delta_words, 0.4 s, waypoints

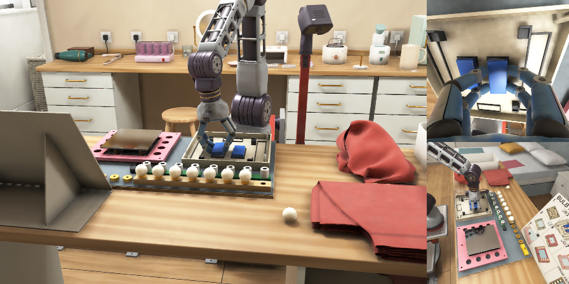R 6 471 1150, 13 99 2, -98 13 17, 29, tips 18 -22 146, 18 22 146, -18 22 146, -18 -22 145. Base. Camera 1314, -1 37 93, 100 2 0

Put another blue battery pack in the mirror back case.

R right 1 down 1 near 1 tipaway 1 tipleft 5 close 15t500513496i500482494m500483494r500516495 B500500500
